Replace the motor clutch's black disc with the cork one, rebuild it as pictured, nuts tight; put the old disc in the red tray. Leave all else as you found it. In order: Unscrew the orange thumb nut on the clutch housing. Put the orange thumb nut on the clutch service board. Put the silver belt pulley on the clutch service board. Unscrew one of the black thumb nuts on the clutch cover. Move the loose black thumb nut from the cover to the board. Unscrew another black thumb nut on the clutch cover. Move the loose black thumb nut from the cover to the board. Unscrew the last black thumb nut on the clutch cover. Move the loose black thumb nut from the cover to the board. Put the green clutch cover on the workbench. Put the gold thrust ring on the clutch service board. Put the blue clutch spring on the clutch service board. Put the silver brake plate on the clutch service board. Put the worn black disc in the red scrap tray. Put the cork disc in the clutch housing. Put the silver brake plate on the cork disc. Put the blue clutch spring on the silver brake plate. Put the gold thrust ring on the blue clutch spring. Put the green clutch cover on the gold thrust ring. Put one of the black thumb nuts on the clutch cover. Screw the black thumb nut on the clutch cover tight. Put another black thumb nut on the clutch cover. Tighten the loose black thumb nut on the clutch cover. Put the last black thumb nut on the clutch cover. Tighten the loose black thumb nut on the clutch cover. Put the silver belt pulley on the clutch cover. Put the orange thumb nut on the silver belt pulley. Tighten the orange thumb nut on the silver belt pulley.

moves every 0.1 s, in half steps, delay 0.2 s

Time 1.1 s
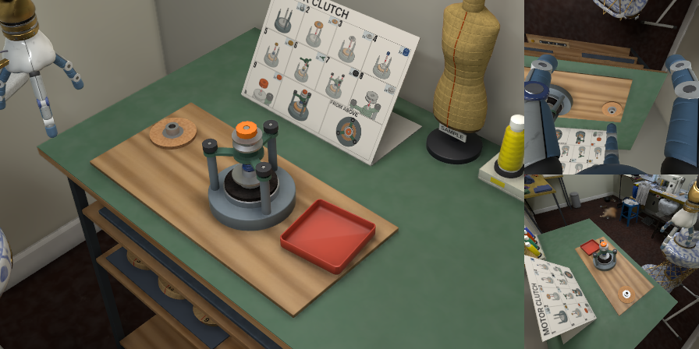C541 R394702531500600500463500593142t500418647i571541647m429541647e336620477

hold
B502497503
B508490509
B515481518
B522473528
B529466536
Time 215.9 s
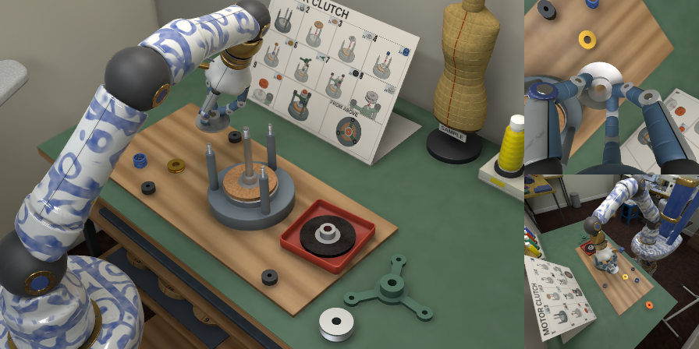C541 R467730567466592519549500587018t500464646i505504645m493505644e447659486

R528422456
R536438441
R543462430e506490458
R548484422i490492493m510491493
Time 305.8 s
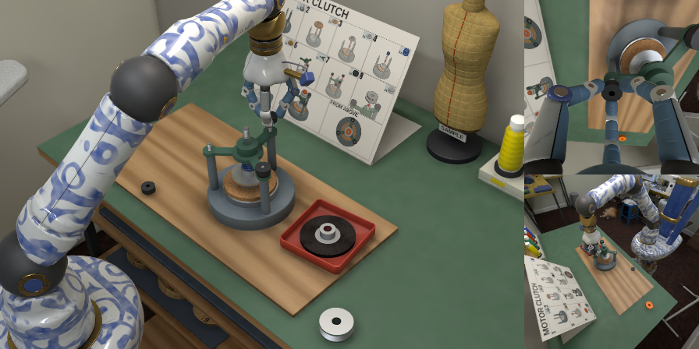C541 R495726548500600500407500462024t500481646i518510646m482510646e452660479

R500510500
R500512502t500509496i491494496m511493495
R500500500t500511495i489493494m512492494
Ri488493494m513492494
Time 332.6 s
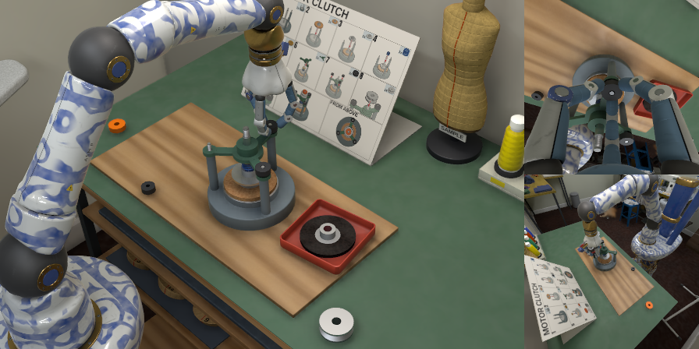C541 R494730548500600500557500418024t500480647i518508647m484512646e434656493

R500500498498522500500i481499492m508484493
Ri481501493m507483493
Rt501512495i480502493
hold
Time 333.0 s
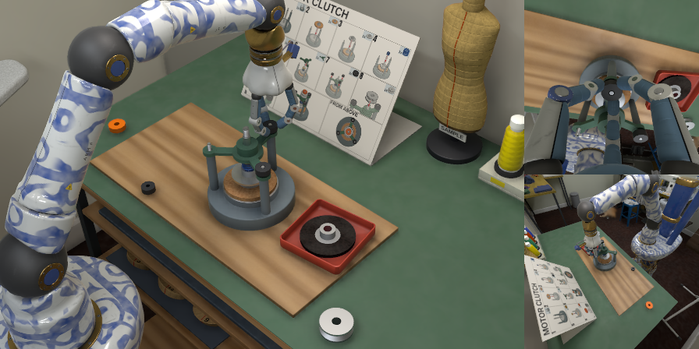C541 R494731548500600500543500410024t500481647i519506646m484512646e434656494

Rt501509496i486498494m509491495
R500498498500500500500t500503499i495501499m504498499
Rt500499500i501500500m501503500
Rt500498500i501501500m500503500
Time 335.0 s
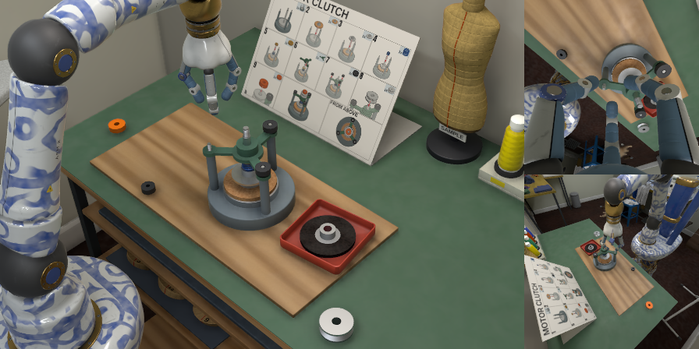C541 R463713545501600501596500472039t500472647i524513647m477514647e416643478

R402536493500422502500
R416558492500422502500
R428574493500422500500
R444588495500424500500
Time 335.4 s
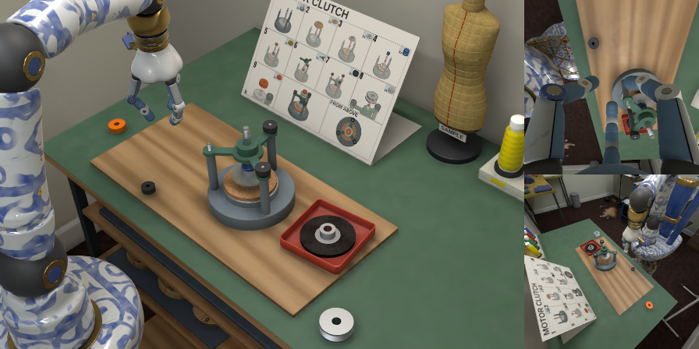C541 R441722543501600500595499532039t500472647i524513647m477514647e408640471

R460596496500428502500
R476598498500432502500
R486590499500438500500
R492568497500444500500
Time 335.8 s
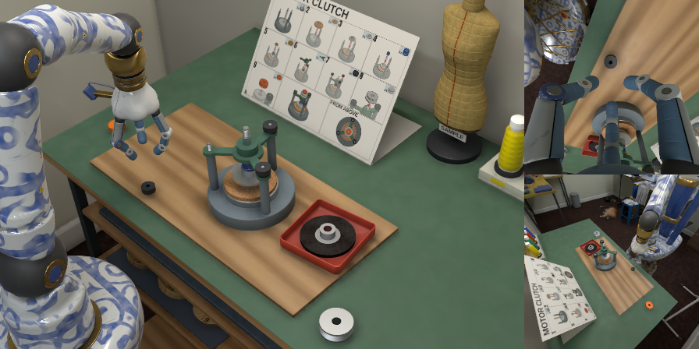C541 R432743542500600500563500577039t500472647i524513647m477514647e409641475

R498544500500452500500
R500520500502472500500
hold
hold
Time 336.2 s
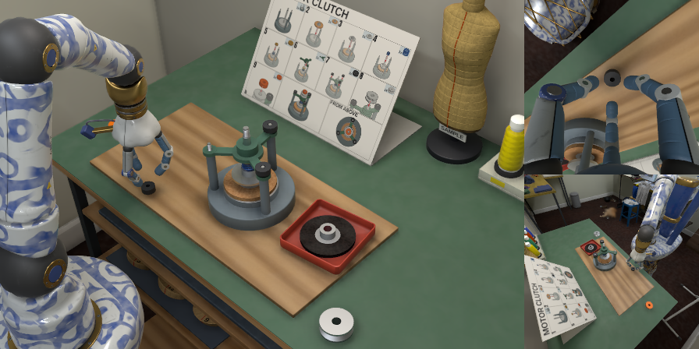C541 R431754542500600500533500594039t500472647i524513647m477514647e412643479

R500500500
R500502500
R500510500
R500520502
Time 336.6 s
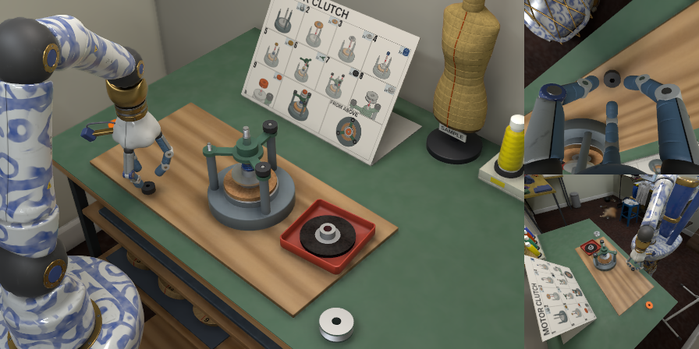C541 R431754542500600500533500594039t500472647i524513647m477514647e412643479

R500530502
R500534502
R500528500
R500520500
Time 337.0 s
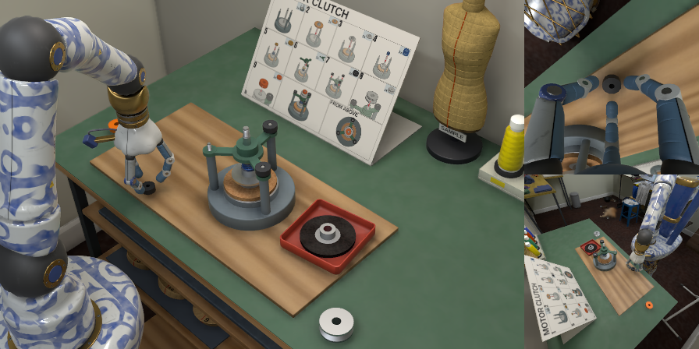C541 R431760543500600500533500594039t500472647i524513647m477514647e414644483

R500510500
hold
hold
Rt500504500i497498500m502498500
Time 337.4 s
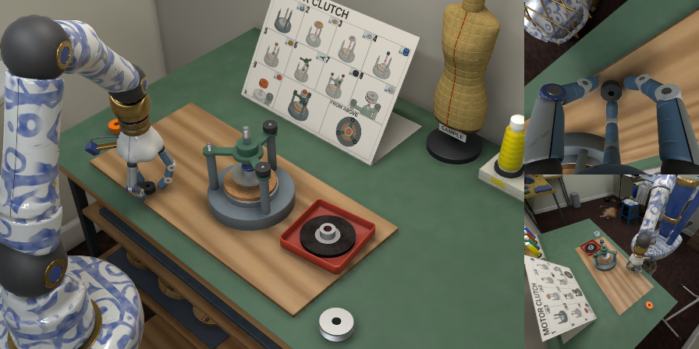C541 R431763543500600500533500594039t500472647i524513647m477514647e415645485

Rt500507500i495497500m504497500
Rm504497500
Rt500506500i495497500m504497500
Rt500503499i498499499m502499499
Rt500507497i492496497m508496497
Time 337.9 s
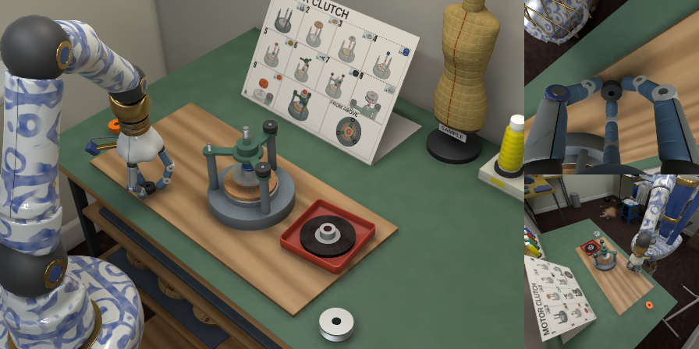C541 R431763543500600500533500594028t500479647i519511647m480511647e415645485

Rt500511495i486492493m514492493
Rt500513494i483490491m517490491
hold
Rm515491492
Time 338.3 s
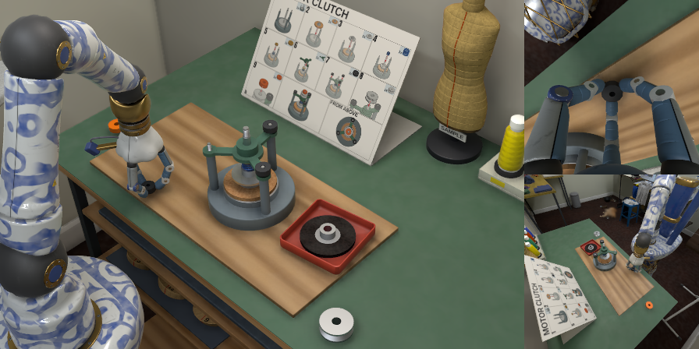C541 R431763543500600500533500594024t500481646i517510646m482510646e415645485

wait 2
R500484500500494500500
R500466500500482500500
R502444498500460500500
R504424498500438500500
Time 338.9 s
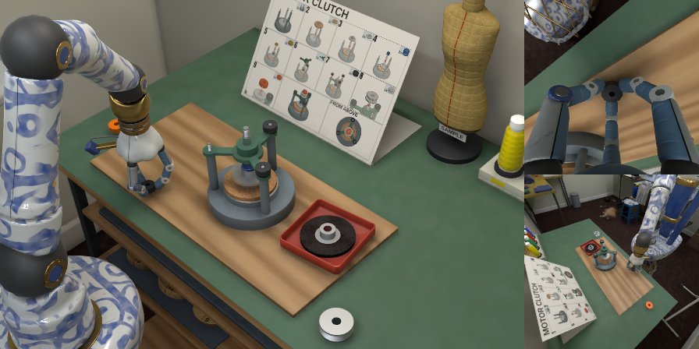C541 R431760543500600500530500595023t500481646i517510646m482510646e414644482

R506408499500424500500
R508402499498414500500
R516400498498406500500
R527402494498402500500
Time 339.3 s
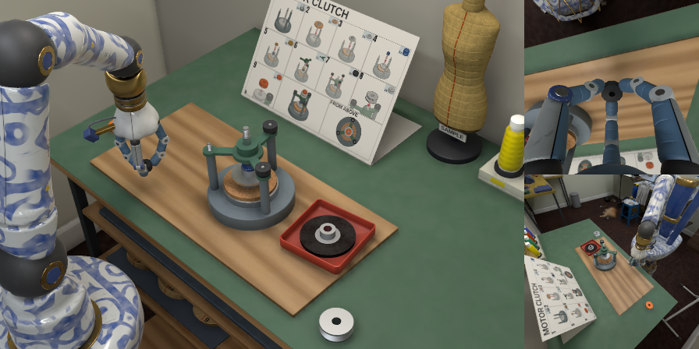C541 R432742542500600501481499598023t500481646i517510646m482510646e409641473

R539406492500398500500
R555418489500398500500
R576444485498400498500
R592472481498402498500
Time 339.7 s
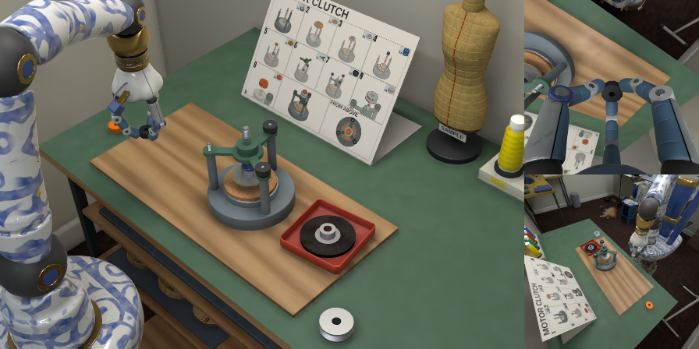C541 R440719540500600501413499550023t500481646i517510646m482510646e407639468

R596492479500408500500
R588502482500414500500
R564508486500422498500
R537512491500434498500
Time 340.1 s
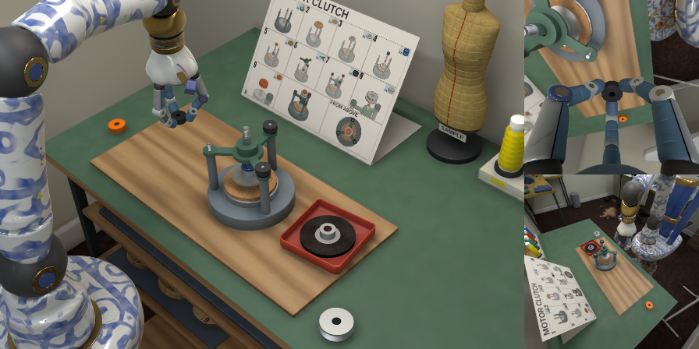C541 R460716536499600500402499481023t500481646i517510646m482510646e414641470

R516508496500462498500
hold
hold
hold
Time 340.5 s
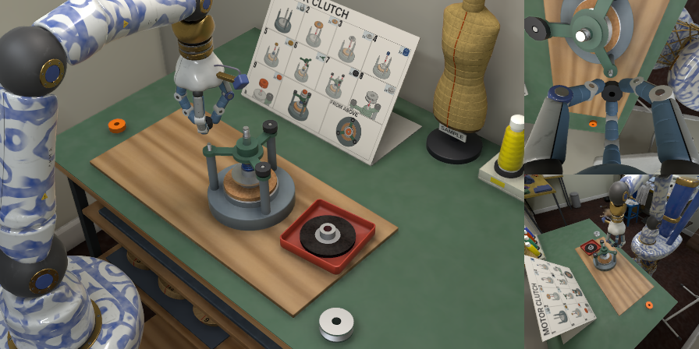C541 R465718535500600500412500452023t500481646i517510646m482510646e417641471

R500500500
R502502500
R502506500
R502506500
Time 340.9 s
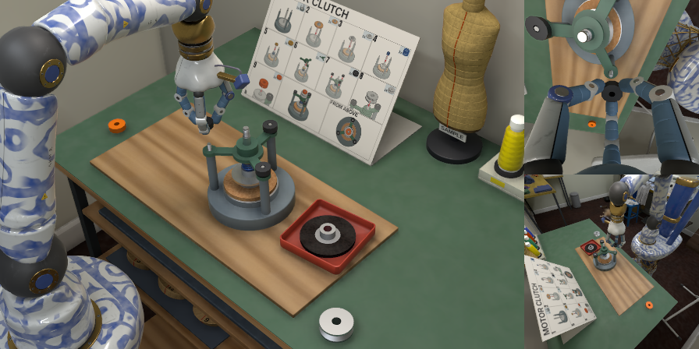C541 R466718535500600500412500452023t500481646i517510646m482510646e417641471

R502506500
R500508500
R500510500
R500510500
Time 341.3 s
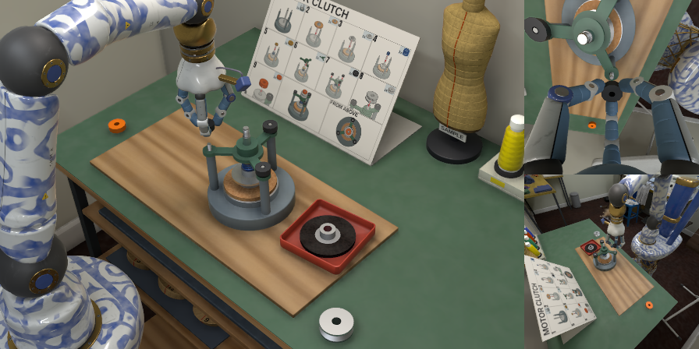C541 R466720535500600500412500452023t500481646i517510646m482510646e417642471

R500510500
R500510500
R500510500
R500510500
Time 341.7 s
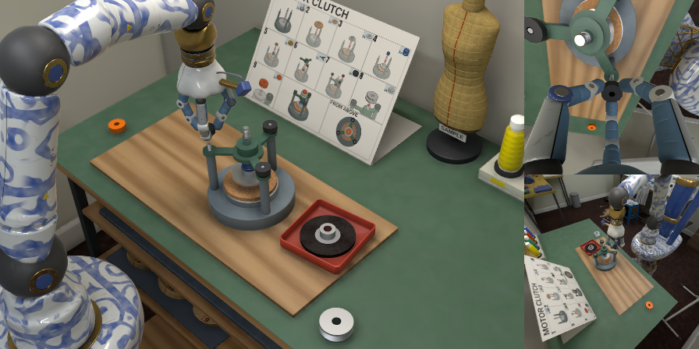C541 R466722535500600500412500452023t500481646i517510646m482510646e418642472

R500510500
R500508500
R500508500
R500510500
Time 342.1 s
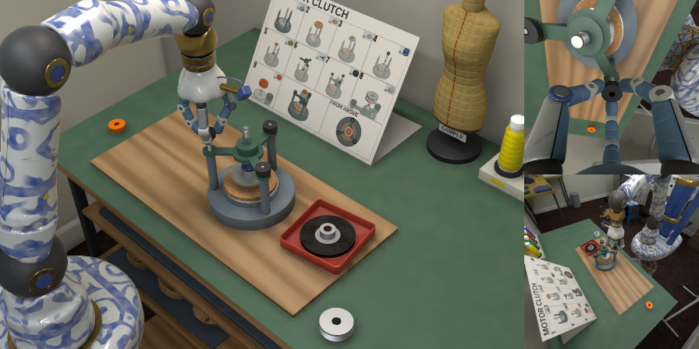C541 R466724535500600500412500452023t500481646i517510646m482510646e418642472

R500510500
R500510500
R500510500
R500510500
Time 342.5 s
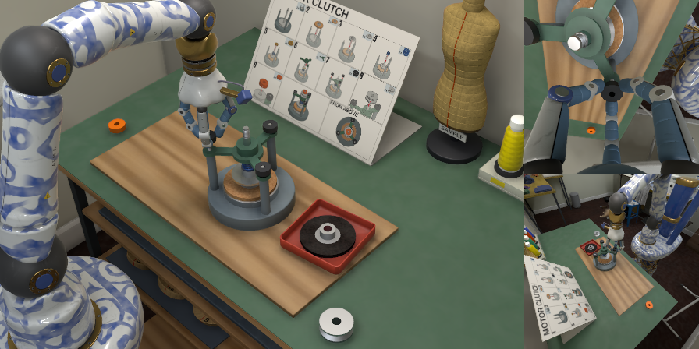C541 R466726535500600500412500452023t500481646i517510646m482510646e419642472

R500510500
R500510500
R500510500
R500510500
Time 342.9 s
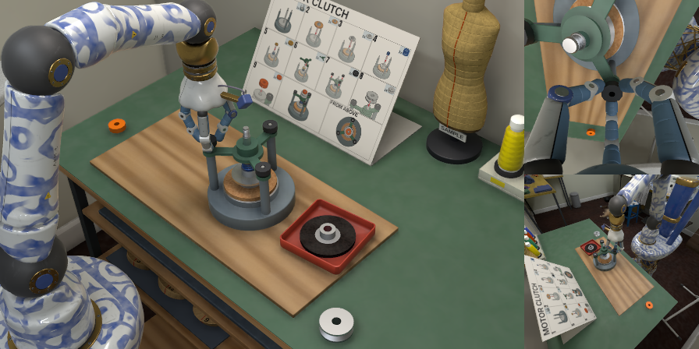C541 R466729535500600500412500452023t500481646i517510646m482510646e419642473

R500508500
hold
hold
R500502498500544500500t500511495i486492493m514491493
R498502498500590500500i486493493m513491493
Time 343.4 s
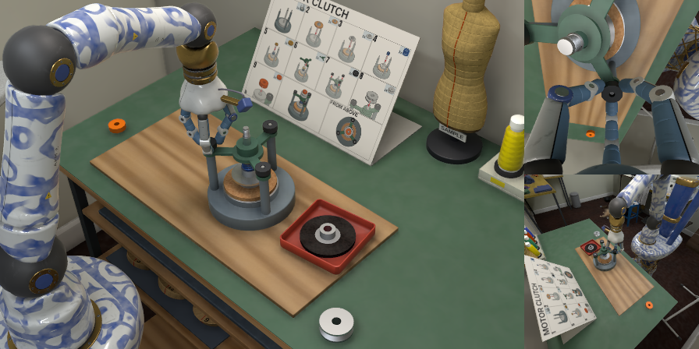C541 R466730535500600500412500452023t500481646i517510646m482510646e419642473

R498502498500606500500t500510496i487493494m512492494
R498502498500606500500
R498502498500606502500t500510496i488494494
R500502498500608502500m512493494
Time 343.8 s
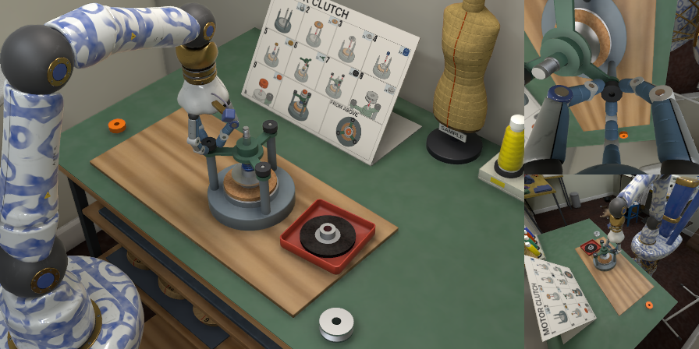C541 R466730535501600500401500514023t500481646i517510646m482510646e418642473

R498502500500608500500
R498502498500608500500i489494495
R498502500500608502500t500509496
R498502500500608502500
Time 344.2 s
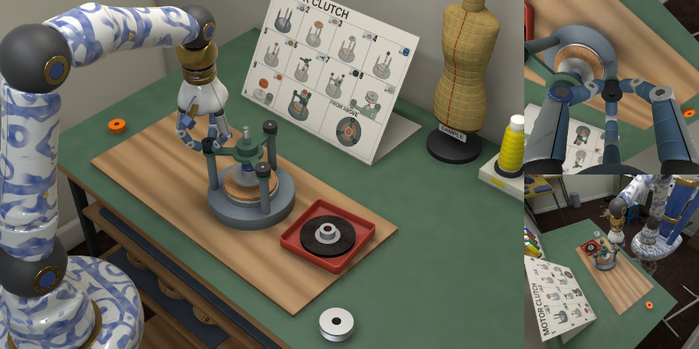C541 R465730535501600500442500581023t500481646i517510646m482510646e417642474

R498502500500606500500
R498502500500606500500
R500502500500608502500
R500502500500608502500
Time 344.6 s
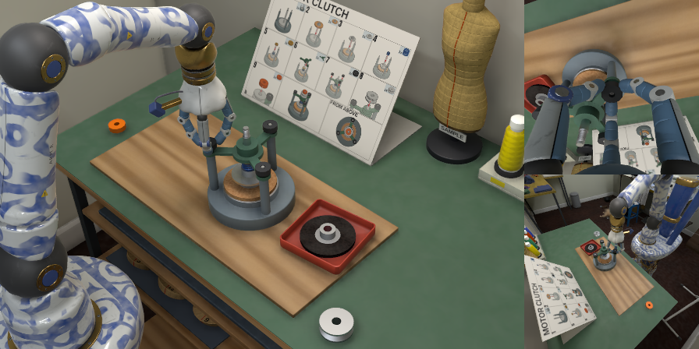C541 R465730535501600500519500598024t500481646i517510646m482510646e416642475

R500502500500608500500
R498502500500608500500
R500502500500606500500
R500502500500606500500
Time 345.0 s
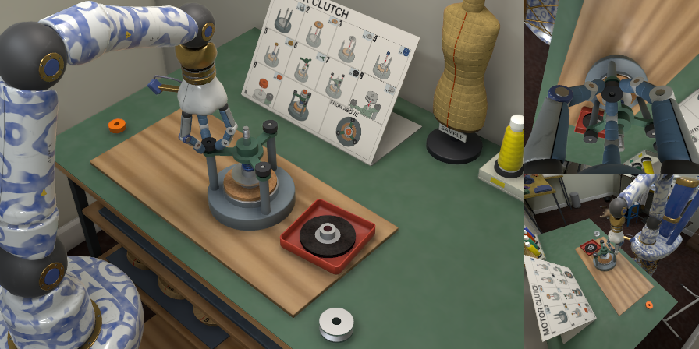C541 R465730535500600500585500553024t500481646i517510646m482511646e415642476

R500502500500608500500
R500502500500608500500
R500502500500608500500
R500502500502608500500
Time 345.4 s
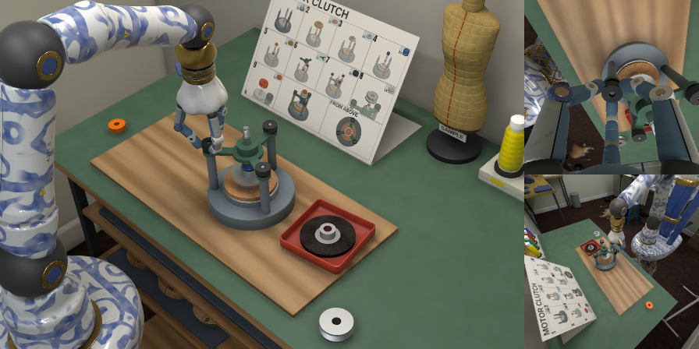C541 R465730535500600500597500476024t500481646i517510646m482511646e415642476

R502502500502608500500
R500500500500608502500
R500500500500606502500
R500502498500606500500t500507497i491495495m508494496
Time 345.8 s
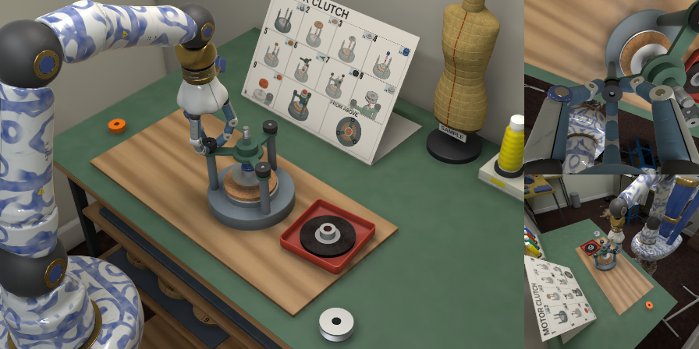C541 R465730535500600500548500412024t500481646i517510646m482511646e414642477

R500502498500606500500t500502499i497498499m503498499
R500500498500598500500t500499500i500501500m499500500
R500500500500558500500t500499500i501501500m499501500
R500502500500510500500t500499500i501502500m498501500
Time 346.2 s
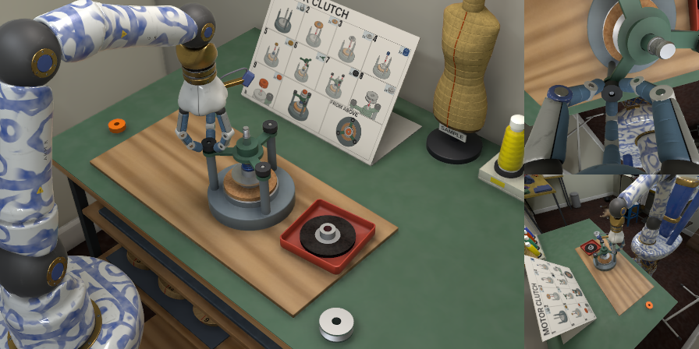C541 R465730535500600500462500407026t500480647i518510646m482511646e413642478

R500500500500456500500t500498500i502502500m498501500
R498500498500412500500t500494500i504503500m496502500
R498500498500394500500
R500498500500392500500
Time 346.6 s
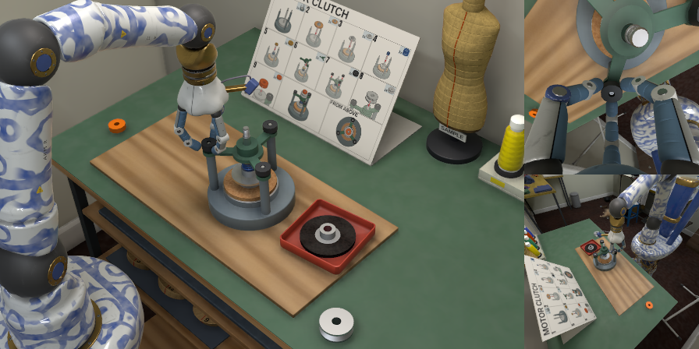C541 R465730535500600500478500402030t500478647i520511646m480512646e413642478

R502498500500392500500m499501501
R500500500500392500500
R500500500500392498500
R500498500500392498500
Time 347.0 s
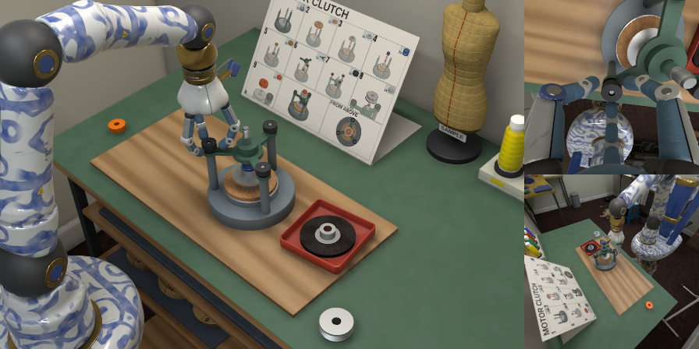C541 R465730535500600500557500418038t500473647i523513646m477514646e414642477

R500498500500392500500
R500500500500392500500
R500500500500392500500
R500498500500392500500
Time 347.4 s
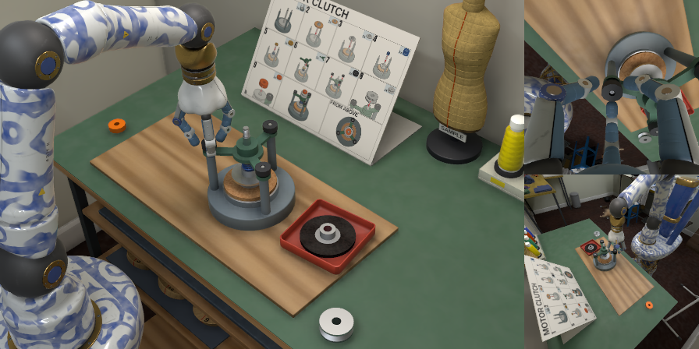C541 R465730535500600500599500487038t500473647i523513646m477514647e415642476

R500500500500392500500
R500500500500392500500
R500500500500392500500
R500498500500392498500
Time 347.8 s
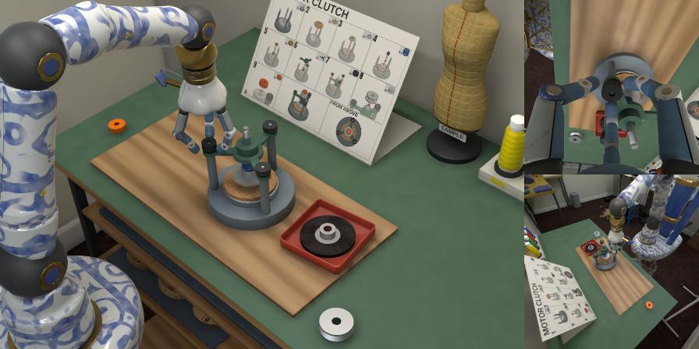C541 R465730535500600500570500572038t500473647i523513646m477514647e416642475

R500498500500392498500
R500500500498392500500
R500500500498392500500
R500500500500392500500
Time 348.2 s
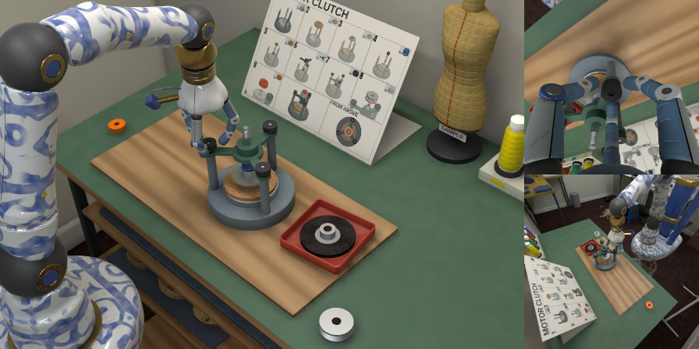C541 R465730535500600500504500600038t500473647i523513646m477514647e417642475

R500498498500392500500
R500500500500392500500
R500500500500392500500
R500500500500392500500
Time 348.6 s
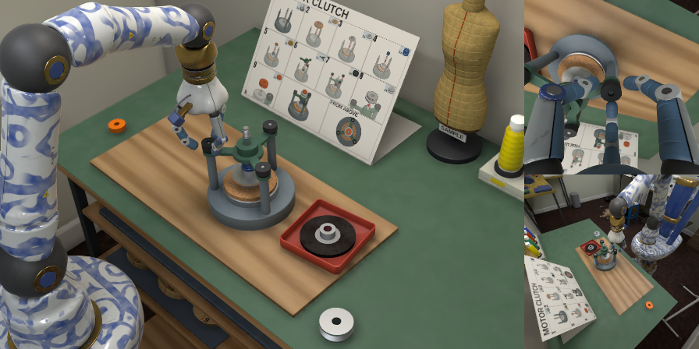C541 R465730535500600500422500563038t500473647i523513646m477514647e418642474

R500498500500392498500
R500498500500392498500t500503500i498499500m503498500
R500500500500392500500t500505500i496498500m505497500
R500500500500400500500t500505500m505497500
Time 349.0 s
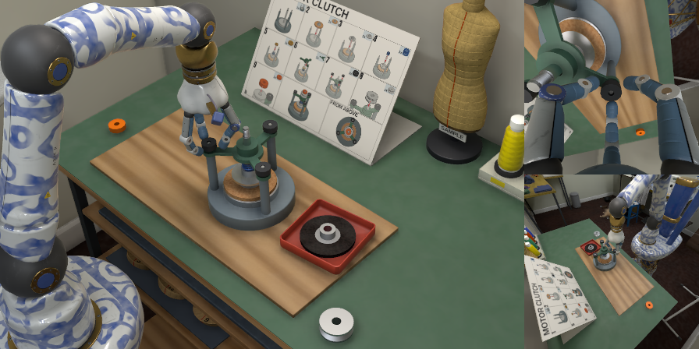C541 R465730535501600500400501495038t500473647i523513646m477514647e419642473

R500500498500438500500t500505500i496498500m505497500
R500498498500478500500t500505500i496498500m505497500
R500500500t500501500m505497500
R500500500i496498500m501499499
